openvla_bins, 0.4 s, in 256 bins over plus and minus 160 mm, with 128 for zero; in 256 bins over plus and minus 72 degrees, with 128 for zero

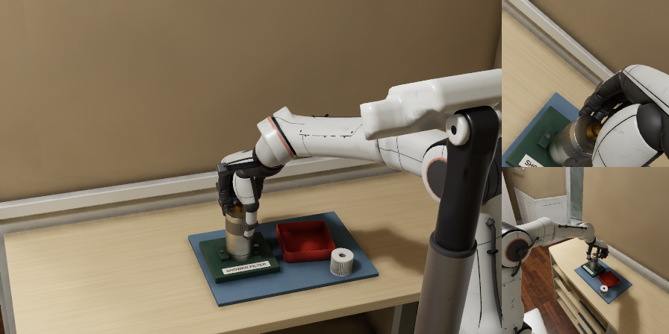R -24 105 1708, -4 86 51, -41 -48 78, 65, tips 22 23 176, 30 110 178, 5 110 178, -18 110 173, -39 114 155. Base. Camera 1095, 3 -86 -52

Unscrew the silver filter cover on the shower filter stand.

127 128 129 127 164 149 122 128 128 128 128 128 128 128 128 128 128 128 128 128 128 128 128 128 128
